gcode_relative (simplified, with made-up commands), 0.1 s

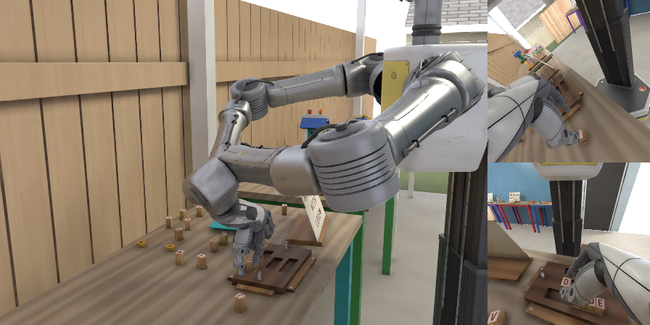R 441 -41 92, -22 -54 -82, -92 38 0, 7, tips 16 34 134, 18 65 135, 7 48 68, -12 47 60. L 472 199 111, 0 0 -100, 49 87 0, 25, tips 14 -22 134, 16 -80 135, 7 -47 80, -11 -43 71. Base. Camera 447 1145 543, 3 -98 -21, -100 -3 -1

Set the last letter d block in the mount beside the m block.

T1 G91 G1 X0.3 Y0.2 Z0.0 A0.0 B0.0 C0.0 S0.0
T2 G91 G1 X0.0 Y-0.6 Z0.1 A0.0 B0.0 C0.0 S25.0
